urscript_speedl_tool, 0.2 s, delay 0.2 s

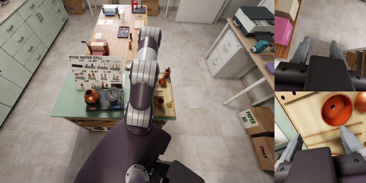R 73 735 580, -2 100 0, 99 2 -15, 93. L -563 633 -157, -70 71 0, -1 -1 100, 52. Base. Head -55 60. Camera 877, 0 86 50, 100 0 0

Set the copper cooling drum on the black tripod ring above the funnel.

speedl(in_tool([0.045, 0.061, 0.017, 0.00, -0.01, 0.13]), a=5) # right
rq_move(0) # right
speedl(in_tool([0.000, 0.000, 0.000, 0.00, 0.00, 0.00]), a=5) # left
rq_move(115) # left
set_base([0.000, 0.000, 0.00])
set_head([0.00, 0.00])
